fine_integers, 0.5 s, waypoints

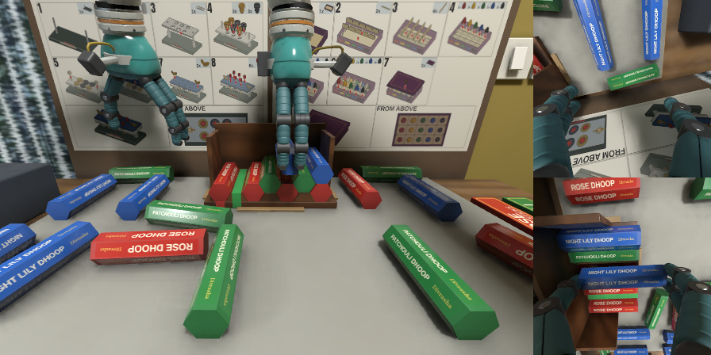R 561 -33 107, 1 0 -100, -100 0 -1, 110, tips 0 -63 146, 12 64 147, -12 64 148. L 625 219 125, 24 8 -97, 23 96 13, 120, tips 0 69 146, 12 -68 147, -12 -68 147. Base. Head 0 21. Camera 194 0 192, 94 0 -35, 0 -100 0
56073,-3298,10674,-22120,22217,-158,10958,0,-6278,14595,1152,6388,14715,-1151,6393,14751,62494,21872,12510,3662,28833,1553,12031,0,6903,14564,1152,-6844,14687,-1151,-6831,14693,0,0,0,14,3607

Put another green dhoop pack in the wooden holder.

56016,-3330,10574,-22141,22234,-51,9464,0,-5226,14734,1151,5526,14892,-1151,5534,14933,64290,25075,8910,-731,29744,274,11955,0,6735,14581,1152,-6780,14704,-1151,-6763,14710,-50,10,1,1,3580
